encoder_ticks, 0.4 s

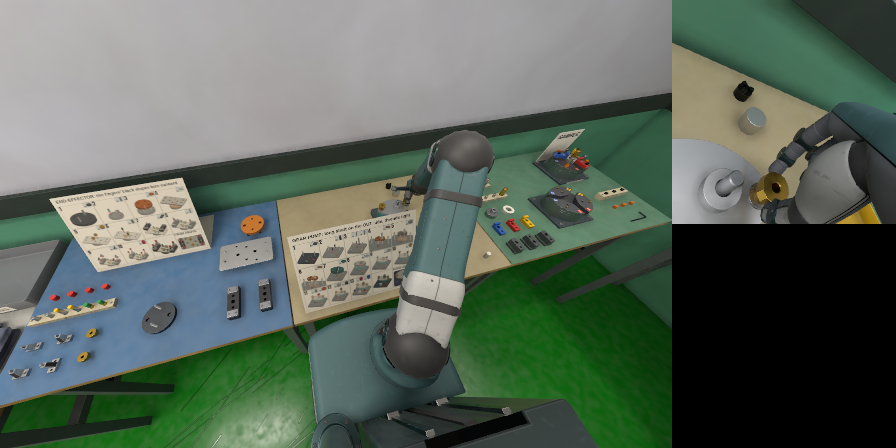R joints 28 46 98 0 1, 615 -284 98, 0 1 -100, 87 -49 0, 11, tips 9 28 125, 21 63 125, 7 45 69. Torso joints 694. Base. Camera 13 157 818, 59 -12 -80, -20 -98 0
2372,2567,3161,2044,2056,11,9,28,125,21,63,125,7,45,69,694,0,0,2048

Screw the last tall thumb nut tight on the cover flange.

2373,2566,3161,2045,2056,15,15,24,125,15,67,125,7,45,69,694,0,0,2048
